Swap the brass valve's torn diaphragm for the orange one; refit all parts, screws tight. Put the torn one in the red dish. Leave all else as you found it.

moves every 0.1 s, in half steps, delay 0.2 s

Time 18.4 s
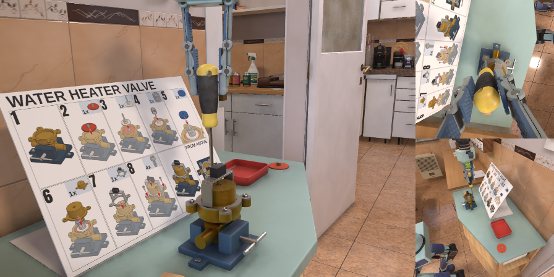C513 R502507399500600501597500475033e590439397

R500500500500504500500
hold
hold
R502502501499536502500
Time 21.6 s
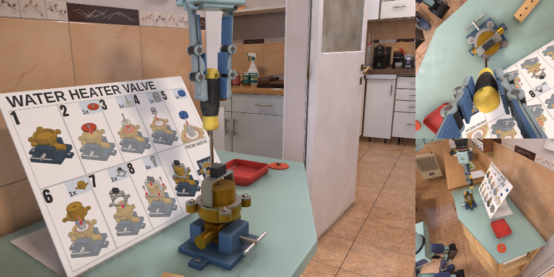C513 R504509397500600500423500436033e590441412

R498496495500594500500
R497500497500610500500
R496498498500616500500
R494498499500616500500
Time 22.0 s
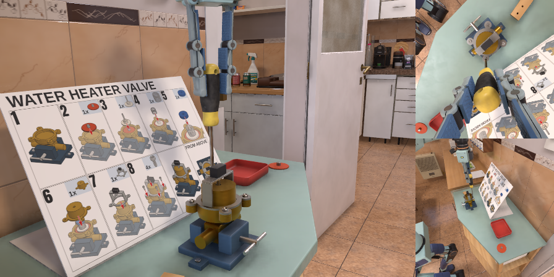C513 R503507397500600500409500459033e590441411

R494500499500618500500
R496500500502618501500
R497498503502616501500
R497498503500616500500
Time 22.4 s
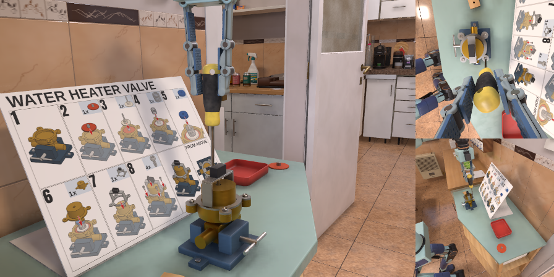C513 R502507397500600500411500546033e589440406

R497500503500618500500
R498500504500616500500
R498500504499618502500
R500500504499616502500
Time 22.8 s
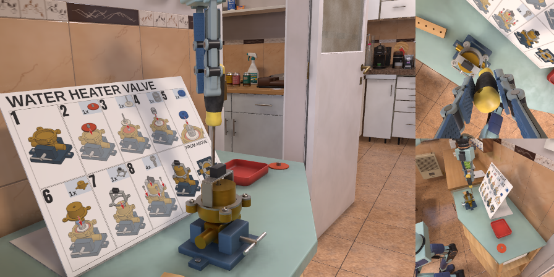C513 R501507398500600500480500598033e589440402

R502498505500616500500e501500494
R502498505500618500500
R502500505500616500500
R504500502500616500500
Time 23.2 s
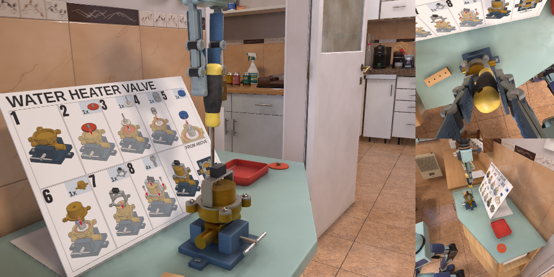C513 R501507399499600500564500577033e589439400

R506500501500616500500
R506500501500618500500
R504500502500608500500
R502498501500566500500
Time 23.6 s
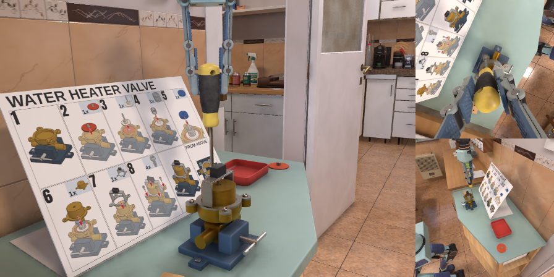C513 R502507399500600500600500498033e590439397

R500498500500524500500
R500498500500504500500
hold
R500500500500506500500
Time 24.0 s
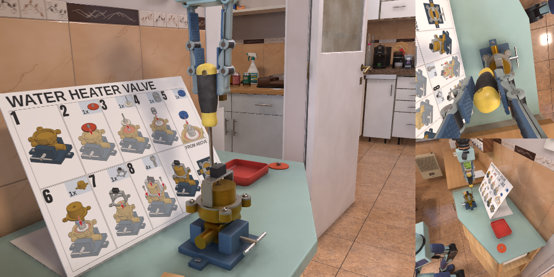C513 R503507399500600500585500448033e590438396

R503502499500538500500
R503506499500566500500
R501510498500542500500
R498514499500496500500
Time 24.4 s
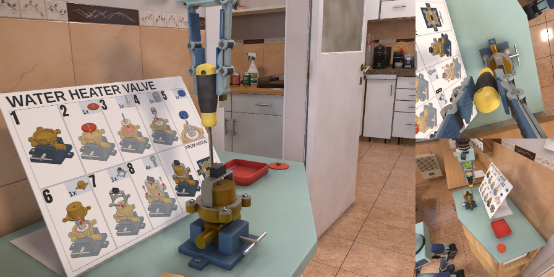C513 R503507399500600500578500437033e590438395

R497510501500446500500
R497504501500406500500
R496504500500388500500
R496504500500386500500
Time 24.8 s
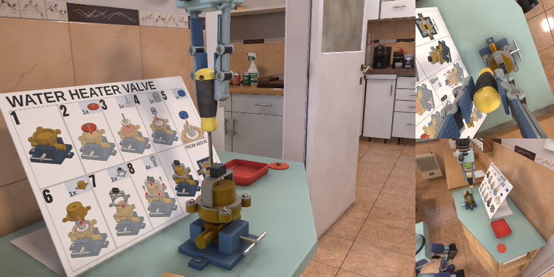C513 R503509399500600500577500437033e590438395

R496504500500386500500
R496504498500386500500
R496504498500384500500
R496504498501384498500e496504520
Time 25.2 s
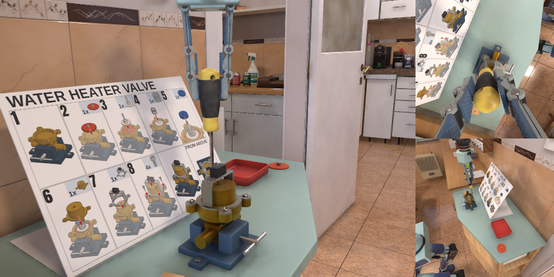C513 R502509399500600500599500516033e590439397

R497504497500384500500
R499504497500386500500
R499504497500386500500
R499504497500384500500
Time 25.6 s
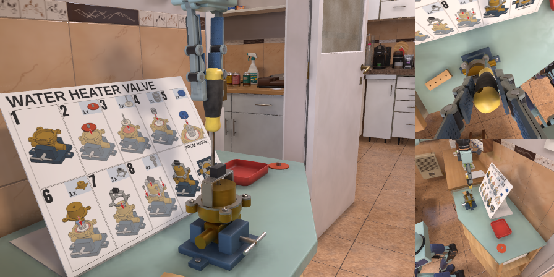C513 R501509398500600500551500586033e589440401

R501504498500384500500
R503504497500384500500
R503504499500384500500
R503504499500384500500
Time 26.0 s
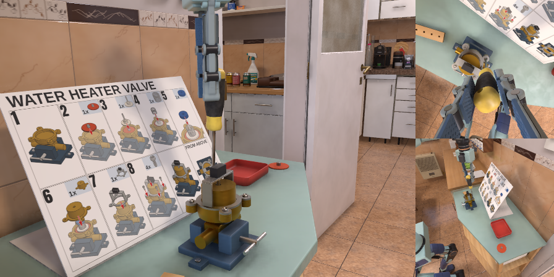C513 R502509397500600500468500595033e589440404

R504504502500384500500
R504504502500384500500
R504504502500386500500e502506525
R503504503500386500500
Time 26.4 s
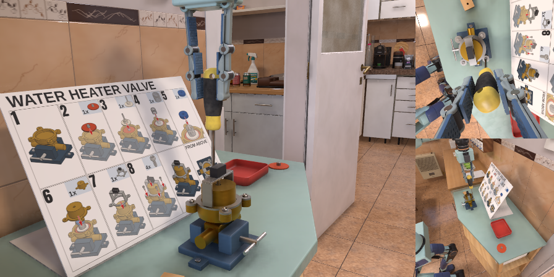C513 R503509397500600500407500536033e590440407

R503504503498386499500
R502502505498394499500
R501496503500432500500
R502488501500484500500
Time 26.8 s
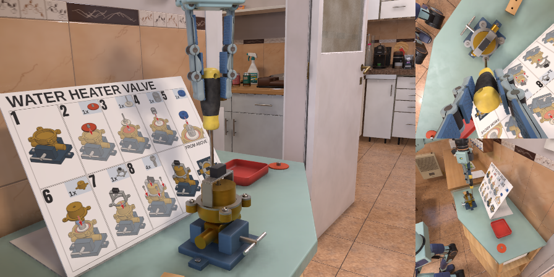C513 R503508397500600500412500453033e590442412

R501486498500546500500
R497494497500594500500
R495500496500612500500
R496500498502618501500
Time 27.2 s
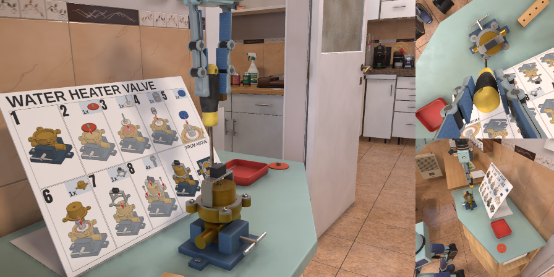C513 R504507398500600500419500442033e590442412

R496498498502616501500
R496498498500618500500
R495498502500616500500
R495500502500618500500
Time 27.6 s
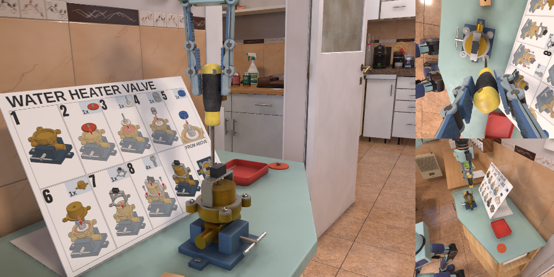C513 R503507397500600500403500525033e590440407

R495500502500618500500
R497500503502616501500
R498500504502616501500
R500500504500618500500
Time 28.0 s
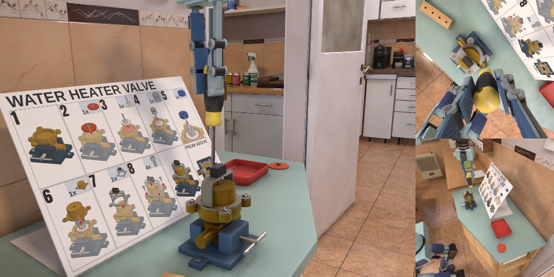C513 R502507397500600500459500591033e589440403

R500498504500618500500
R500498504500616500500
R501500503500620500500e502498495
R503500503502618501500
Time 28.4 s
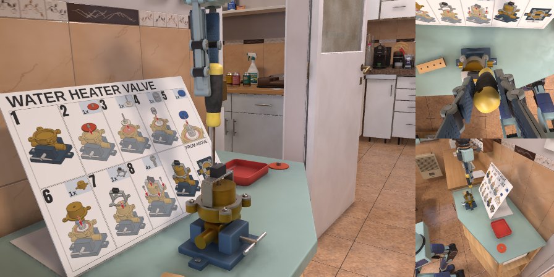C513 R501507398500600500545500589033e589440400

R504498506502616501500
R504498502499616502500
R504500500500618500500
R506500501500608500500
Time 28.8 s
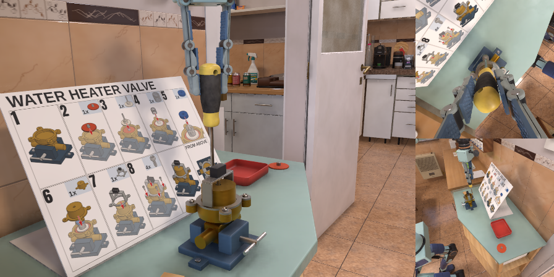C513 R502507399500600500598500520033e589439398

R503500499500568500500
R502500501500522500500
hold
hold
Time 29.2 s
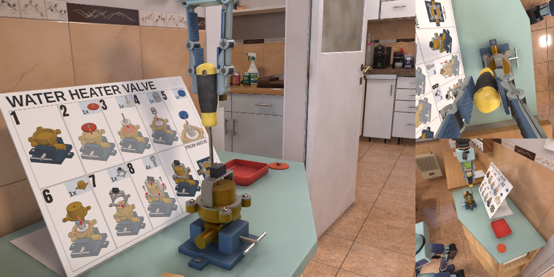C513 R503507399500600500586500449033e590439396

R502500501500538500500
R503502499500570500500
R501508498500544500500
R498512499500496500500
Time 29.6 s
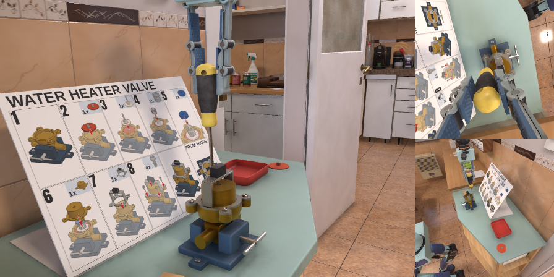C513 R503507399500600500578500438033e590438395

R497510501500446500500
R497504501500406500500
R496502500500388500500
R496502500500386500500
